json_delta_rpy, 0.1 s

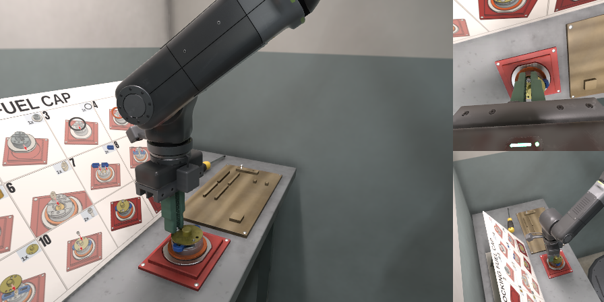R 599 152 50, 0 0 -100, 3 -100 0, 7. Base. Camera 295 455 344, 51 -78 -35, -83 -56 2

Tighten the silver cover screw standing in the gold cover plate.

{"arm": {"position": {"x": -0.7, "y": -1.8, "z": 0.0}, "rotation": {"roll": 0.0, "pitch": 0.0, "yaw": -11.7}, "grip": 0.20}}
